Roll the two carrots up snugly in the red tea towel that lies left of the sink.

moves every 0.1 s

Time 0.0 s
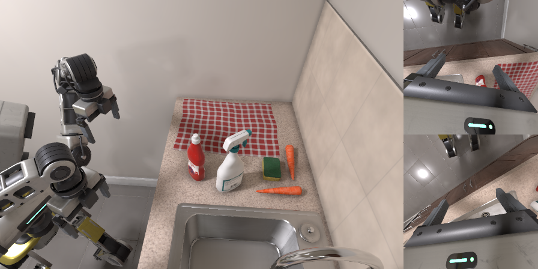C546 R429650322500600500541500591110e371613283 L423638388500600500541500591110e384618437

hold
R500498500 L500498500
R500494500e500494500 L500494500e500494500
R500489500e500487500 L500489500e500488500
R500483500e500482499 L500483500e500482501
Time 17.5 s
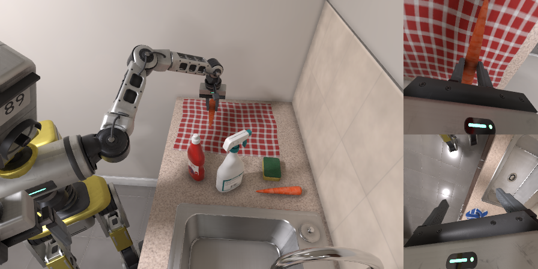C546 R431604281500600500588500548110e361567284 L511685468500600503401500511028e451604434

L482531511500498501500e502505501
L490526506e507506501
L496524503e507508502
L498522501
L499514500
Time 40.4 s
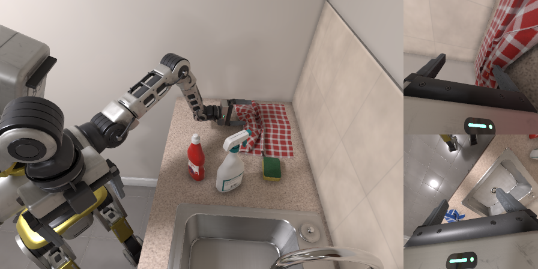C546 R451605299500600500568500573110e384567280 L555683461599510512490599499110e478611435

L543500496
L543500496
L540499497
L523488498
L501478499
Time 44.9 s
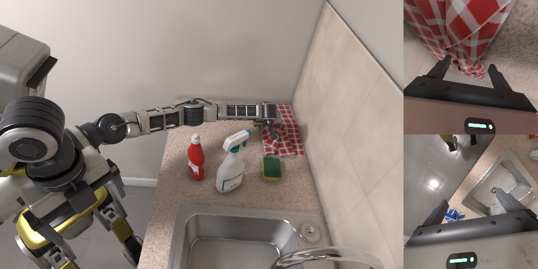C546 R451605299500600500568500573110e384567280 L575696457522580556402519511086e492649419

L505511504
L502503501500501500497
hold
L501502501500500500497
Le500497500
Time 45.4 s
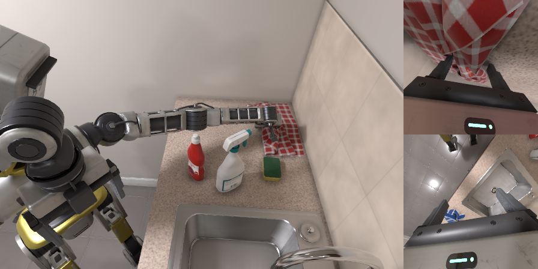C546 R451605299500600500568500573110e384567280 L577700458522580556402518512080e495649414

L501502500500500499497
hold
L501502500500500500497
hold
L501502500499500499497
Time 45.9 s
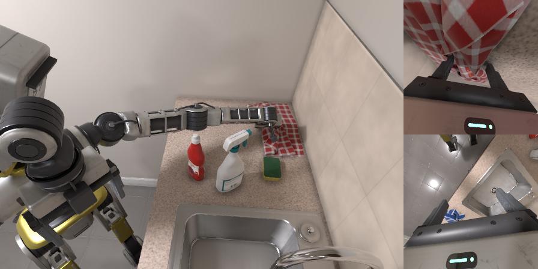C546 R451605299500600500568500573110e384567280 L577701458521580556402518512074e495648414

hold
L501502501500500499497
hold
L501502500500500500497
hold
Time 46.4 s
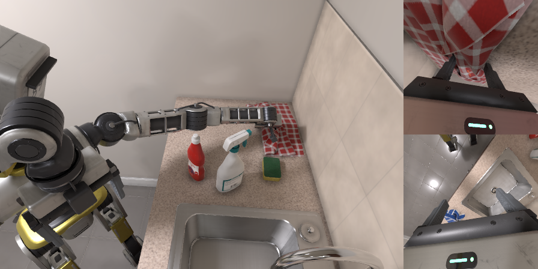C546 R451605299500600500568500573110e384567280 L577701458522580556402518511065e495648414

L501501500499500500497
hold
L500501501500500499497
hold
L500501501500500500497
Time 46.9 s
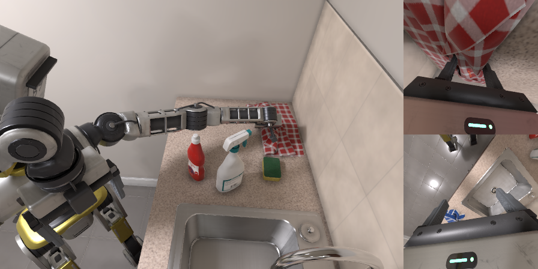C546 R451605299500600500568500573110e384567280 L577701458522580556402519511059e495649415

hold
L501500500500500500497
hold
L500500500500500500497
hold
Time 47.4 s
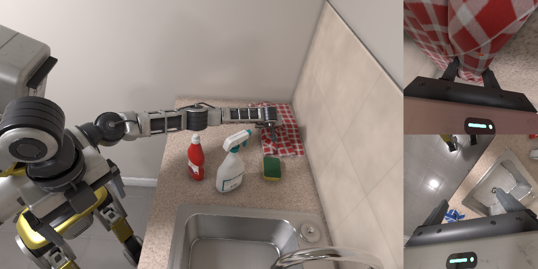C546 R451605299500600500568500573110e384567280 L577701458522580556402518511050e495648414

L500500501500500500497
hold
L500500500500500500497
hold
L500500500500500500497
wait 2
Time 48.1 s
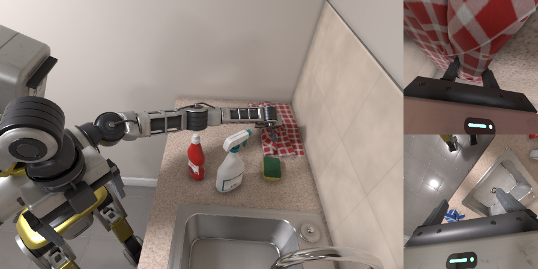C546 R451605299500600500568500573110e384567280 L577701458522580555402518511048e495648414

L491498502
L481496503e475489544
L476494503501501500500e476474544
L471495501500501501500
L465497501500501502500
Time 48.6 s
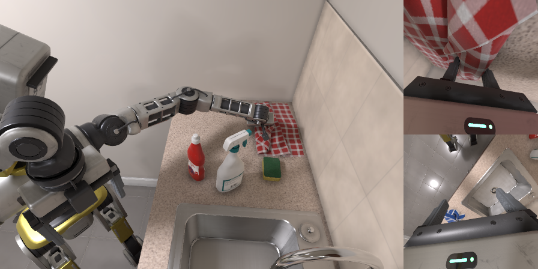C546 R451605299500600500568500573110e384567280 L567699460522580556403518513048e485638432

L460498502500501503500
L458499503500501503500
L458499504500501502500
L459500504500501502500e484464503
L460500504500501502500e484472503
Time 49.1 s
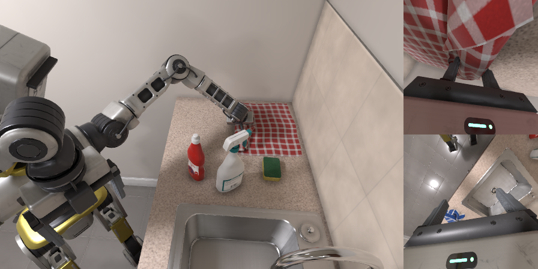C546 R451605299500600500568500573110e384567280 L545699461520580556402514515048e476611436

L460500503500501502500
L459501503500501502500
L460501504500501502500
L464502503
L469503502500500501500
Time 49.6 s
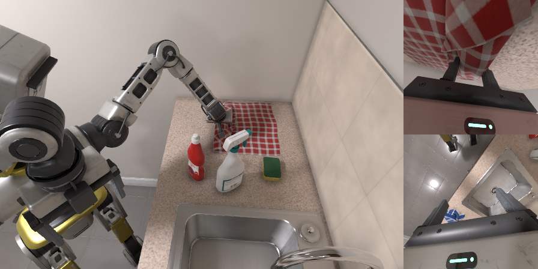C546 R451605299500600500568500573110e384567280 L523700463519581555402512517048e468598436

L474503502500500501500
L478502502
L487501501
L495500500500500501500
hold
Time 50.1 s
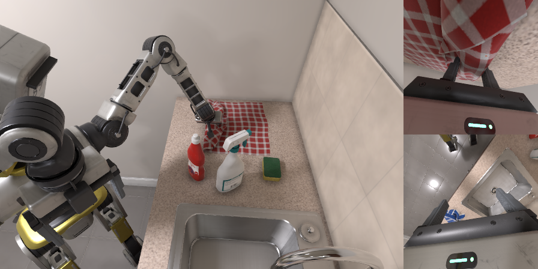C546 R451605299500600500568500573110e384567280 L513701464518581555402511517048e466595435

hold
hold
hold
L500501500500500500516
L500499499
L498485492498498502500
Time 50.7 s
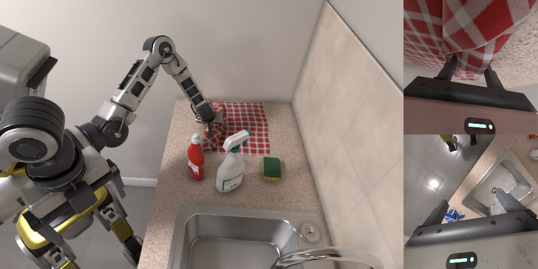C546 R451605299500600500568500573110e384567280 L513701464518581555402510517064e466595435

L497471485495496504500
L499471488490492506500e486484497
L503478495486489509503e488498506
L507486501483488509500
L508492503482487506507
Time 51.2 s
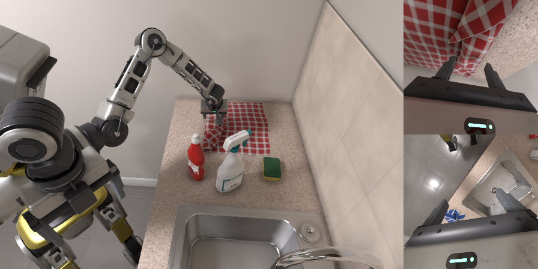C546 R451605299500600500568500573110e384567280 L514688460502591542400501502067e460590436

L508494504483487500500
L509494504484489494506
L508494504488491487500
L507495504493493482504
L506495504497496479500
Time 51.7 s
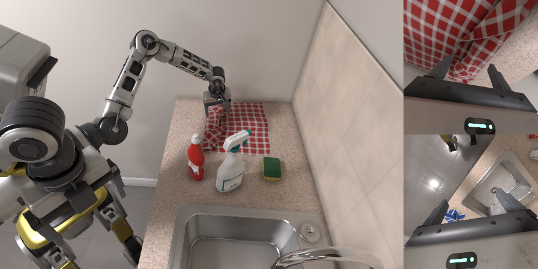C546 R451605299500600500568500573110e384567280 L519685462510598514403513480084e452595443

L505495503499498478504
L504495502501499478500
L503495502503500478500
L503495502503500480500
L502495501503500482500
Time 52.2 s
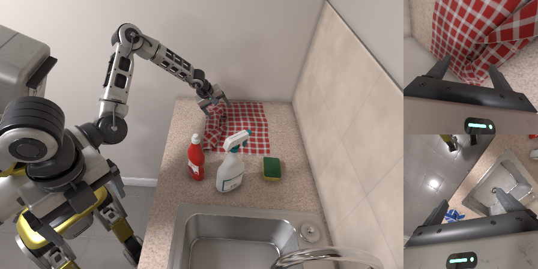C546 R451605299500600500568500573110e384567280 L521682464548586517417551479088e439589442

L502496500503501483506e529472470
L502496498502502483500e542476465
L502496500503501484503e535489475
L501494501503501482500e520501491
L501493502504502479504
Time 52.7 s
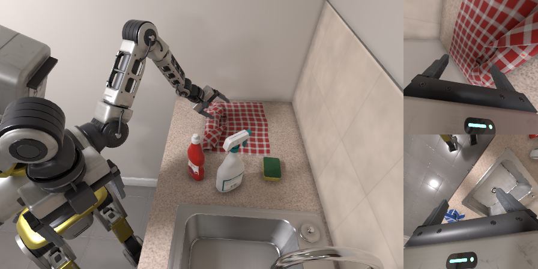C546 R451605299500600500568500573110e384567280 L521680464573565520437576484097e455581430

L501492502505502478500
L501491501505503478506
L500490500504504478500
L499490499504505478503
L500489500504508480500
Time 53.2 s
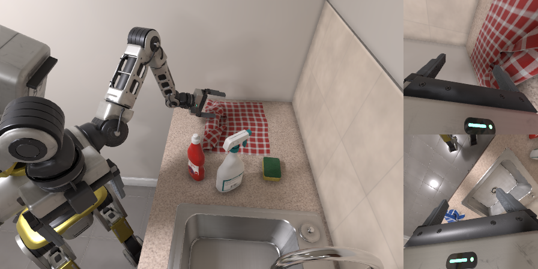C546 R451605299500600500568500573110e384567280 L521675464594528519473596494110e454590439

L500488499502513484500
L500495499501515489500
L499506499500514495500
L500510499500510498500
L500505499500505500500
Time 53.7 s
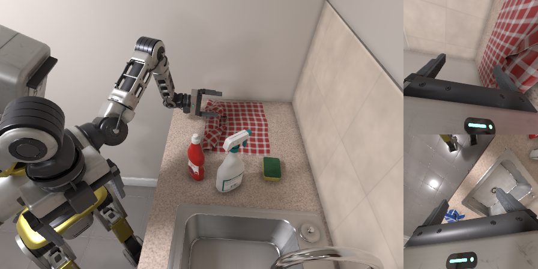C546 R451605299500600500568500573110e384567280 L521674464599510496490599500110e457601444

hold
hold
L501503500
L504516500500499500500
L510526500500498500500
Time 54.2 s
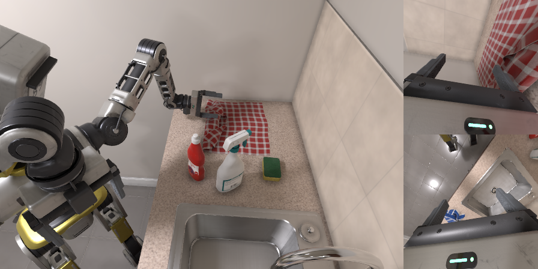C546 R451605299500600500568500573110e384567280 L521677464599511495489599500110e459603444

L523519498
L534507497
L540506497
L542506497
L541506497
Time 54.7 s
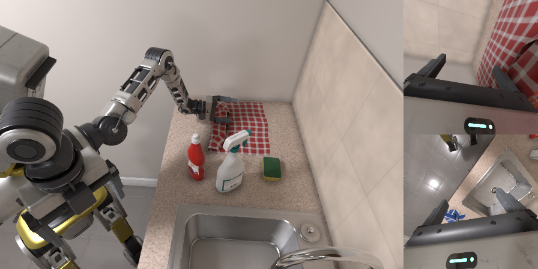C546 R451605299500600500568500573110e384567280 L539681462599510496490600500108e464610444

L537503497
L521492499
L503481501e488487502
L485479502500498499500
L473486502500497499500
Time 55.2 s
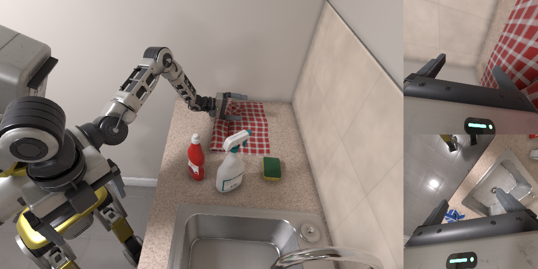C546 R451605299500600500568500573110e384567280 L546676462599511497489599500110e462607445

L470496503500497500500
L473503503500497500500
L483503502
L495501500
hold
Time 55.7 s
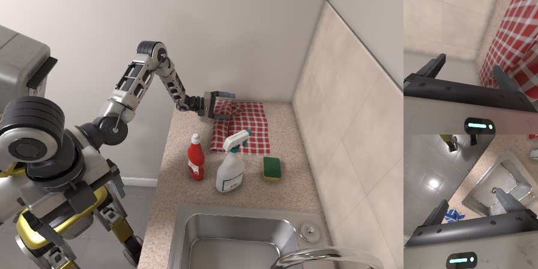C546 R451605299500600500568500573110e384567280 L535675463599510501490599499110e458603445

hold
hold
hold
hold
L495514500500502500500
L494525500500503500500
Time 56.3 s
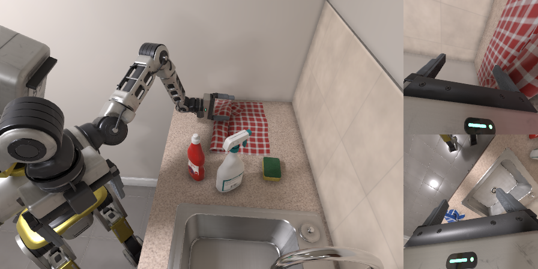C546 R451605299500600500568500573110e384567280 L534680463599511500489599500110e459605445

L513519499
L535507497
L545508496
L548508497
L547507497
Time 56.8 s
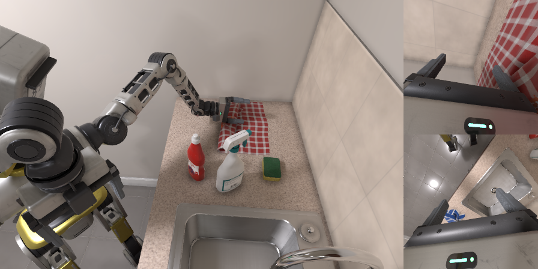C546 R451605299500600500568500573110e384567280 L554682461599510499490599500108e466613444

L543503496
L525491497
L503480500
L481478503501498499500e481479505
L466486503e478478505
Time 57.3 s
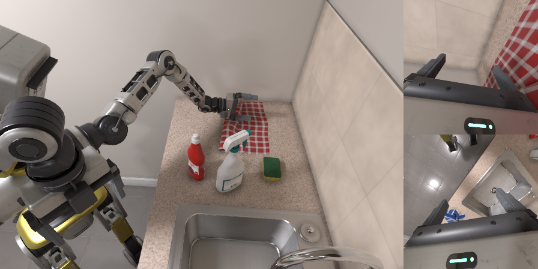C546 R451604299500600500568500573110e384567280 L557675461599511501489599500110e465612445

L462496503500497500500
L465503503500497500500
L478503502
hold
L500501500
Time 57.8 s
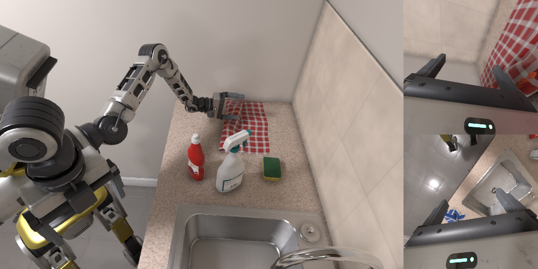C546 R451605299500600500568500573110e384567280 L544675462599511503489599500110e459606445

hold
hold
hold
L496514497500501500500
L495525495500502500500
L512518495
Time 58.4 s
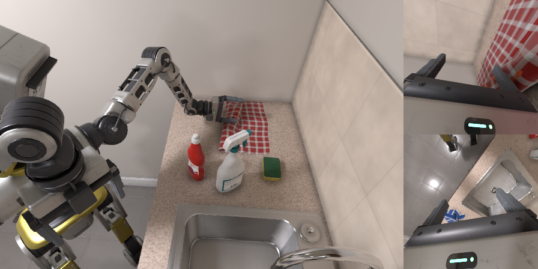C546 R451605299500600500568500573110e384567280 L543681461599510502490599500109e462610446

L530508496
L539508496
L541508496
L540507495
L540506494
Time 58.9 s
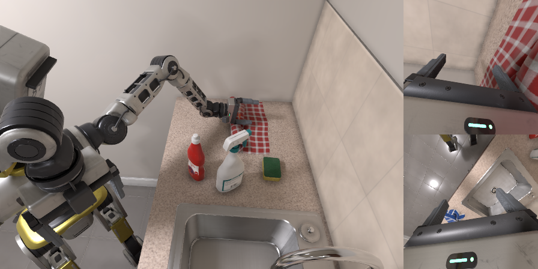C546 R451605299500600500568500573110e384567280 L562682459599511501489599500109e468617444

L541504494
L538502495
L522490497
L501478500
L478478503500498499500e479478510
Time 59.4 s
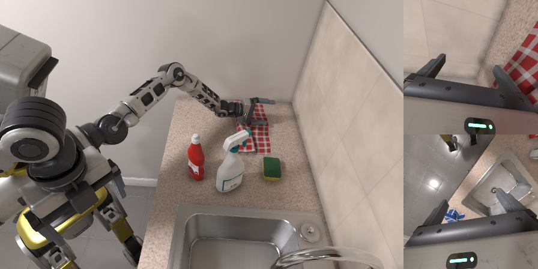C546 R451605299500600500568500573110e384567280 L576678457599511502489599500110e472621442

L463487503500497499500
L458496504499497499500
L460502504500497500500
L475503503
hold
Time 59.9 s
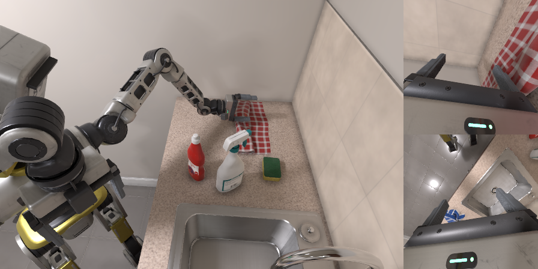C546 R451604299500600500568500573110e384567280 L557675459599511507489599499110e462611446

L500501500
hold
L500503500
L499514502500501500500
L502523503
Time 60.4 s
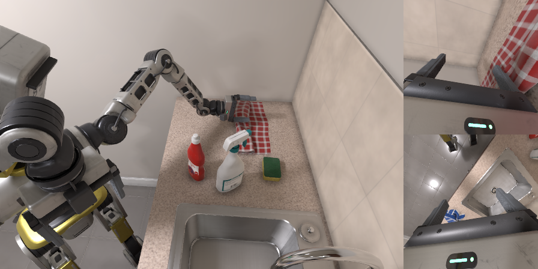C546 R451604299500600500568500573110e384567280 L557678460599511506489599499110e463612446

L518518501500501500500
L533509497
L541509495
L543508494
L543507494
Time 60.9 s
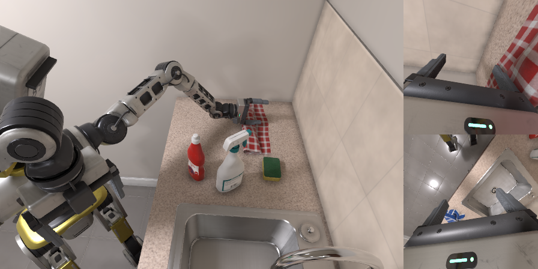C546 R451605299500600500568500573110e384567280 L573681459599510505490599500108e472622443

L543506494
L542505495
L539502495
L523490496
L502478499
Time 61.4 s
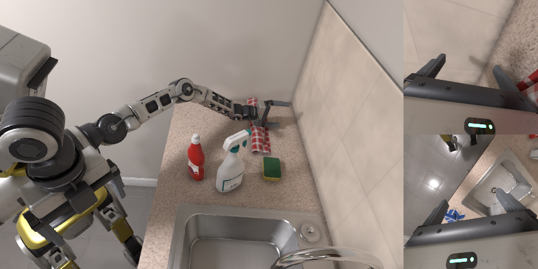C546 R452605299500600500568500573110e384567280 L593681457599511505489599500110e481634436

L477477504500498499500
L460487504500497499500e471467520
L454497504500497500500e471472518
L457503504500497500500
L473503503
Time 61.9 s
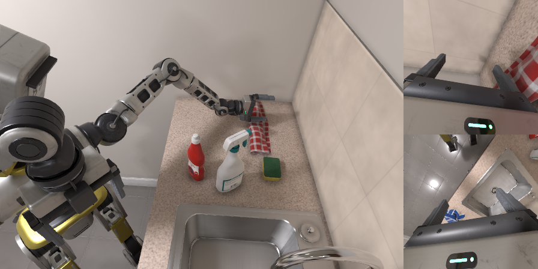C546 R451604299500600500568500573110e384567280 L574675459599510510490599499110e468619445

L491502501
hold
hold
hold
hold
L502514501
